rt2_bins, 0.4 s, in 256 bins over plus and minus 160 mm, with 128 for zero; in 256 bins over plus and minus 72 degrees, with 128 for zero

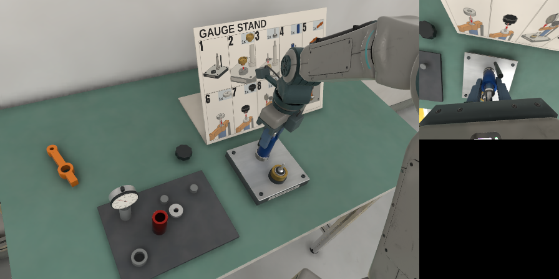R 385 -318 957, 1 0 -100, -20 -98 0, 30. Base. Camera 280 222 1537, 28 -58 -77, -80 -58 15

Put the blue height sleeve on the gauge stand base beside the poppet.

0 128 128 129 128 128 127 149 128 128 128
